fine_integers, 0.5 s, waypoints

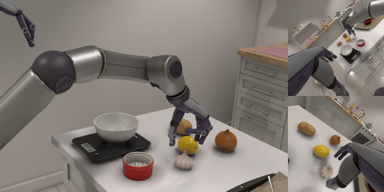R 645 -410 90, -9 2 -100, 95 -30 -9, 78, tips 17 4 137, 27 99 138, 6 99 138, -11 31 88. L 321 16 343, 0 0 -100, -93 38 0, 106, tips 17 12 136, 28 -115 137, 6 -116 138, -18 -116 134. Camera -139 -998 567, 67 66 -34, 71 -70 4
64532,-41046,8970,-24765,-18156,847,7791,1651,426,13666,2683,9854,13805,550,9880,13771,-1091,3088,8786,32071,1590,34290,-17542,26060,-3,10560,1654,1208,13575,2840,-11490,13726,550,-11558,13784,-1764,-11601,13379

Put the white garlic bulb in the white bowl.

64462,-40950,6903,-24781,-18170,826,7102,1651,926,13666,2683,9554,13805,550,9480,13771,-1083,3094,8802,32077,1591,34280,-17547,26061,2,10560,1654,1208,13575,2840,-11490,13726,550,-11557,13784,-1764,-11601,13379
